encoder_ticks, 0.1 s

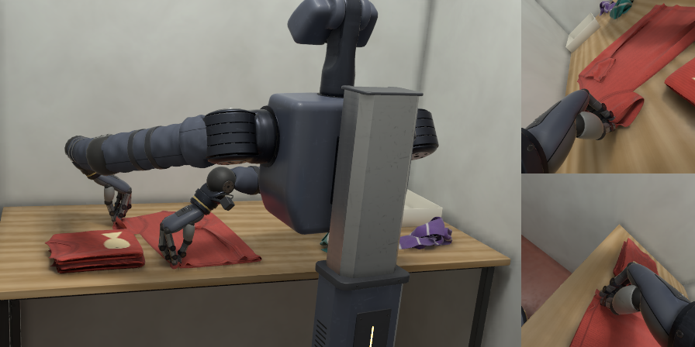R joints 59 -7 -92 93 50 -54 13, 299 258 19, 0 5 -100, 1 100 5, 0, tips 14 37 125, 23 48 125, 4 49 126, -13 47 122, -28 49 109. L joints 69 39 -72 41 113 -83 -96, 611 334 29, 0 0 -100, 2 100 0, 0, tips 14 -40 125, 22 -51 126, 3 -51 126, -13 -47 122, -28 -49 109. Torso joints 650. Base. Camera -1074 692 610, 88 -41 -24, -41 -91 7
2714,1971,1001,3110,2621,1432,2196,0,14,37,125,23,48,125,4,49,126,-13,47,122,-28,49,109,2832,2494,1234,2514,3332,1102,957,0,14,-40,125,22,-51,126,3,-51,126,-13,-47,122,-28,-49,109,650,0,0,2048

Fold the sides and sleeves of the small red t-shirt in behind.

2710,1987,1008,3130,2614,1446,2197,0,16,55,120,20,39,122,5,45,123,-13,47,122,-28,49,109,2850,2512,1229,2575,3311,1105,1012,0,16,-55,120,20,-40,122,4,-47,124,-13,-47,122,-28,-49,109,650,0,0,2048
